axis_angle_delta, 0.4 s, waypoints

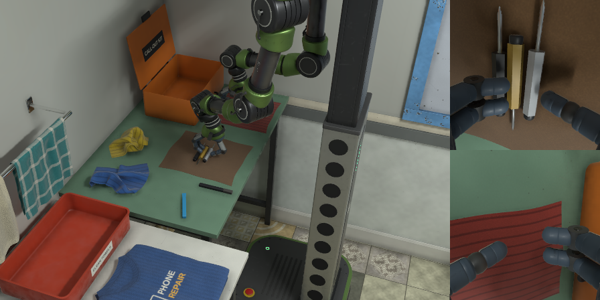R 381 -270 87, 27 0 -96, 96 1 27, 33, tips 0 -26 129, 12 25 131, -12 25 130. L 399 -21 19, 26 0 -97, -97 0 -26, 30, tips 0 24 130, 12 -23 130, -12 -23 131. Base. Camera -278 1647 1401, 27 -75 -60, -94 -34 1

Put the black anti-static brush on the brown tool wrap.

right position: 0.0 0.0 0.0; gripper: 3.4; thumb: 0.0 0.0 0.0; index: 0.0 0.0 0.0; middle: 0.0 0.0 0.0
left position: -0.2 0.2 1.7; rotation: -0.10 0.91 0.40 1.8; gripper: 3.0; thumb: 0.0 0.0 0.0; index: 0.0 0.0 0.0; middle: 0.0 0.0 0.0
base: 0.0 0.0 0.0
